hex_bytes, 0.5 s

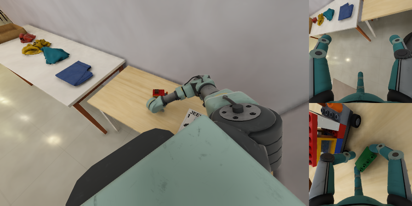R 24 728 477, 11 85 52, -16 53 -83, 50, tips 0 -22 141, 37 10 145, -37 10 145. L -565 261 -73, -9 66 74, 99 12 1, 142, tips 0 82 147, 71 -41 147, -71 -41 147. Base. Head -35 55. Camera 757, 0 82 58, 100 0 0

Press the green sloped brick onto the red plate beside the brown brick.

7FD6C1608800800800A268008008007C585380184E849807800800800800800800000800800800800800800800800800800800800800800
